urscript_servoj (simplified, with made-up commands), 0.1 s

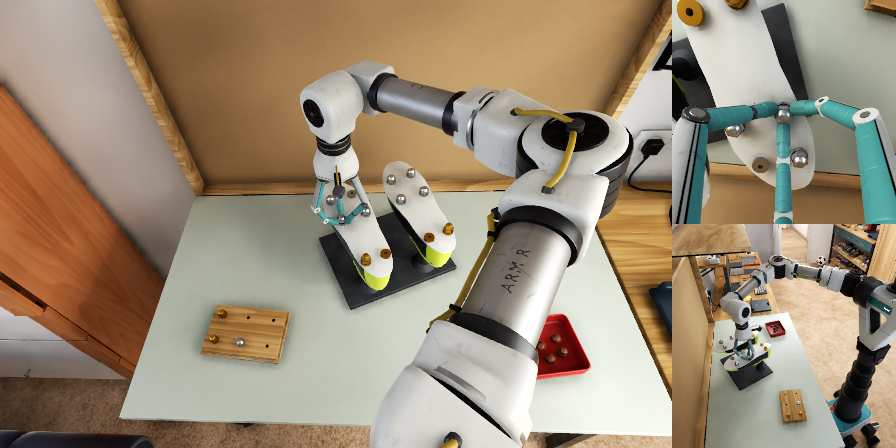R joints 100 51 -109 84 -83 79 158, 576 -278 181, 0 0 -100, 60 80 0, 15, tips 0 -14 199, 12 7 199, -12 6 199. Torso joints 383. Camera 39 -208 852, 61 -6 -79, -19 -98 -7
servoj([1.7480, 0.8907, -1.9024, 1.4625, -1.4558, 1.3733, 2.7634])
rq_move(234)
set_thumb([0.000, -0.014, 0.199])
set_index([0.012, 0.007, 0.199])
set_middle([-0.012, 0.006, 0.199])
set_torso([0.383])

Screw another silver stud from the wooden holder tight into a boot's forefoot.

servoj([1.7374, 0.8941, -1.8873, 1.4632, -1.4627, 1.3796, 2.4320])
rq_move(230)
set_thumb([0.000, -0.015, 0.199])
set_index([0.014, 0.008, 0.199])
set_middle([-0.013, 0.007, 0.199])
